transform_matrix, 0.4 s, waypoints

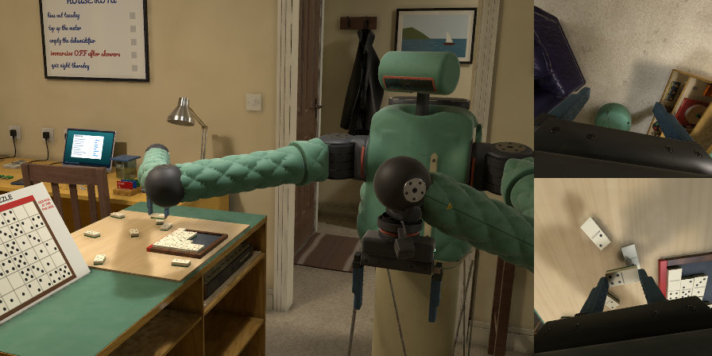R 62 -906 75, 0 -1 -100, -11 99 -1, 53. L 873 54 242, 0 0 -100, 0 -100 0, 110. Base. Camera 1747 163 652, -91 -35 -22, -36 93 1
right matrix: -0.994 -0.111 0.004 0.062 -0.111 0.994 -0.008 -0.906 -0.003 -0.009 -1.000 0.075; gripper: 0.053
left matrix: 1.000 0.001 -0.002 0.873 0.001 -1.000 0.003 0.054 -0.002 -0.003 -1.000 0.242; gripper: 0.110
base: 0.000 0.000 0.000

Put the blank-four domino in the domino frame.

right matrix: -0.999 -0.048 -0.002 0.079 -0.048 0.999 -0.001 -0.789 0.002 -0.001 -1.000 0.072; gripper: 0.045
left matrix: 1.000 0.001 0.000 0.873 0.001 -1.000 0.002 0.054 0.000 -0.002 -1.000 0.242
base: 0.000 0.000 0.001
